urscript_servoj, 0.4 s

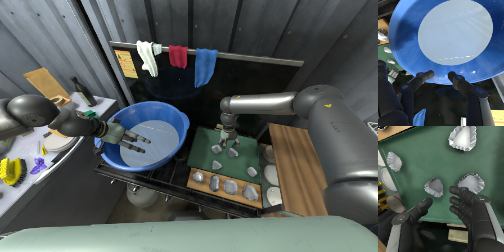R joints 89 27 -121 81 -72 0 78, 535 -266 800, -9 -23 -97, 38 89 -25, 33, tips 0 -26 145, 23 25 147, 0 25 146, -23 25 147. L joints 106 77 -107 135 -59 -10 21, 474 253 1005, 42 -28 -87, 57 82 1, 27, tips 0 23 145, 23 -102 129, 0 -21 146, -23 -103 129. Torso joints 758. Base. Head -2 50. Camera 132 -2 1480, 64 -2 -77, -3 -100 0
servoj([1.5457, 0.4707, -2.1161, 1.4153, -1.2559, 0.0014, 1.3586]) # right
rq_move(187) # right
set_thumb([0.000, -0.026, 0.145]) # right
set_index([0.023, 0.025, 0.147]) # right
set_middle([0.000, 0.025, 0.146]) # right
set_ring([-0.023, 0.025, 0.147]) # right
servoj([1.8543, 1.3399, -1.8713, 2.3591, -1.0237, -0.1830, 0.3622]) # left
rq_move(201) # left
set_thumb([0.000, 0.023, 0.145]) # left
set_index([0.023, -0.102, 0.129]) # left
set_middle([0.000, -0.021, 0.146]) # left
set_ring([-0.023, -0.103, 0.129]) # left
set_torso([0.758])
set_base([0.000, 0.000, 0.0000])
set_head([-0.0334, 0.8742])

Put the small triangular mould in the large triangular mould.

servoj([1.5335, 0.4726, -2.1190, 1.4103, -1.2441, -0.0078, 1.3557]) # right
rq_move(193) # right
set_thumb([0.000, -0.024, 0.145]) # right
set_index([0.023, 0.022, 0.147]) # right
set_middle([0.000, 0.023, 0.146]) # right
set_ring([-0.023, 0.022, 0.147]) # right
servoj([1.8550, 1.3390, -1.8709, 2.3583, -1.0246, -0.1819, 0.3627]) # left
set_index([0.023, -0.103, 0.129]) # left
set_middle([0.000, -0.022, 0.146]) # left
set_base([0.000, 0.000, -0.0001])
